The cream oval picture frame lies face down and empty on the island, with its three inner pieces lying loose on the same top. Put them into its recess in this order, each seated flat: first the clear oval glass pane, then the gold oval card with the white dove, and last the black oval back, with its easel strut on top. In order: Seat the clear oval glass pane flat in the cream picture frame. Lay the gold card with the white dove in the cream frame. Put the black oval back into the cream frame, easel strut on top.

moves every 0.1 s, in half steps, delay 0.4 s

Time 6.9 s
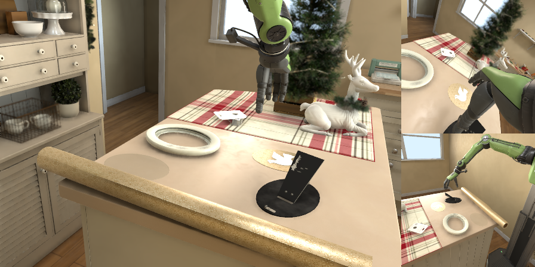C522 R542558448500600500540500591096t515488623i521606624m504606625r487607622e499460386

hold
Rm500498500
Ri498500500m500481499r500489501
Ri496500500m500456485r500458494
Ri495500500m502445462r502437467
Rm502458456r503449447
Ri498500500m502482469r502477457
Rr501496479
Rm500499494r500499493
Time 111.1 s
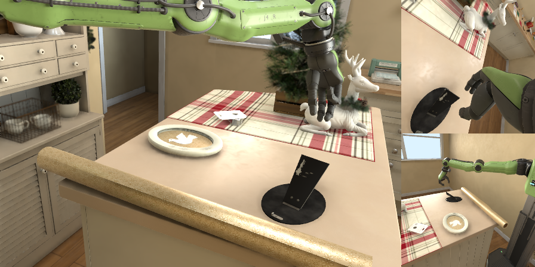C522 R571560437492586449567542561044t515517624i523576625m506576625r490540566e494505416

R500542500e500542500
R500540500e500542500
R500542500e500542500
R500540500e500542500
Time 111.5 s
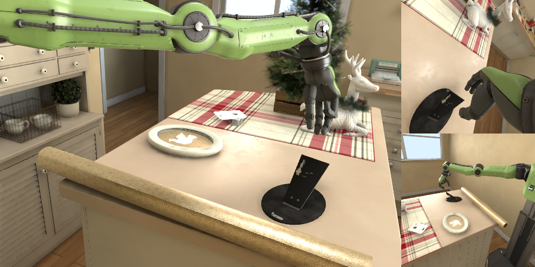C522 R571569437492586449567542561044t515517624i523576625m506576625r490540566e494514417

R500534500e500542500
R500524500e500538500
hold
hold
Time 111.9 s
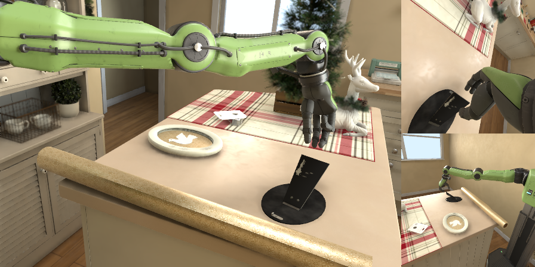C522 R571578437492586449567542561044t515517624i523576625m506576625r490540566e494523416

hold
R498502501
hold
Rt500502500i500499500m500499500
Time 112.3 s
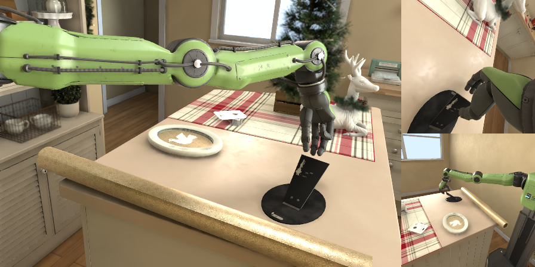C522 R571582437492586449567542561044t515517624i523576625m506576625r490540566e494530416

R499508498t500505500i500495500m500495500
R498516493496500501500
R497520489t500504500i500495500m500495500
R499522489496498501500t500504500i500495500m500495500
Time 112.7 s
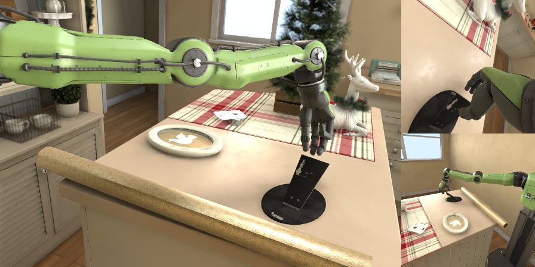C522 R571582437492586449567542561044t515517624i523576625m506576625r490540566e494530416

R499520489496498501500i500495500m500495500
R497522489494498500500t500504500i500495500m500495500
R497520489496500501500t500504500i500495500m500495500
R497520489496500501500t500504500i500495500m500495500
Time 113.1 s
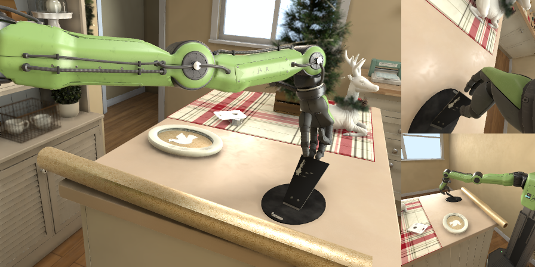C522 R571585436492585448567544560033t515522624i523570625m506570625r490540566e494532416

R498514491t500504500i500495500m500495500
Rt500504500i500495500m500495500
Rt500504500i500495500m500495500
Rt500504500i500495500m500495500
